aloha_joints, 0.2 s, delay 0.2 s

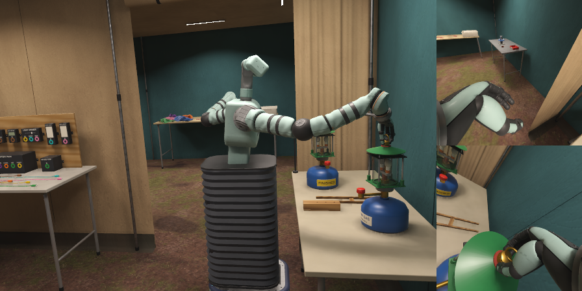R joints 67 54 -17 55 114 -107 -7, 619 -373 359, -1 0 -100, 70 71 0, 22, tips 13 22 104, 18 56 105, 4 56 105. L joints -67 23 92 115 123 -86 74, -2 621 388, 65 -19 -74, -8 -98 19, 30, tips 13 -18 104, 18 -61 105, 3 -60 105. Torso joints 263. Base. Camera 198 -1804 638, -18 97 -18, 98 17 -7
[-1.162, 0.408, 1.612, 2.012, 2.154, -1.497, 1.289, 0.37, 0.013, -0.018, 0.104, 0.018, -0.061, 0.105, 0.003, -0.060, 0.105, 1.177, 0.949, -0.291, 0.952, 1.988, -1.864, -0.120, 0.27, 0.013, 0.022, 0.104, 0.018, 0.056, 0.105, 0.004, 0.056, 0.105, 0.263, 0.000, 0.000, 0.000]

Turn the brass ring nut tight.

[-1.162, 0.408, 1.612, 2.013, 2.154, -1.496, 1.289, 0.38, 0.013, -0.018, 0.104, 0.018, -0.060, 0.105, 0.003, -0.061, 0.105, 1.115, 0.996, -0.320, 1.108, 1.865, -1.744, 0.115, 0.07, 0.013, 0.030, 0.102, 0.017, 0.049, 0.104, 0.004, 0.054, 0.104, 0.263, 0.000, 0.000, 0.000]
